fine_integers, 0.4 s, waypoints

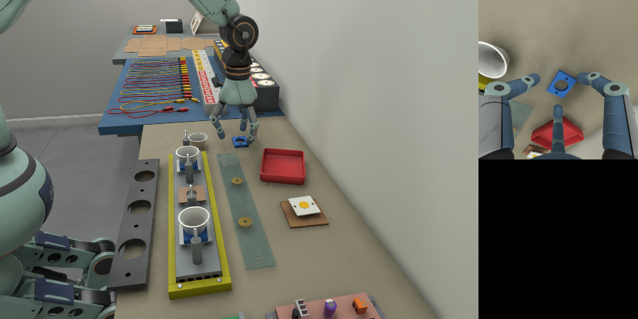R 501 -79 32, 0 -1 -100, 95 -30 0, 69, tips 0 -41 146, 37 21 147, -38 22 147. Base. Camera 142 -744 414, 41 75 -52, 88 -47 1
50079,-7857,3171,25282,18540,-41,6852,0,-4072,14619,3660,2098,14680,-3815,2166,14680,0,0,0

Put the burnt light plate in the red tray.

48363,-9542,10314,25313,18473,0,6086,0,-3972,14621,3372,1968,14610,-3363,1968,14645,-15,15,-1
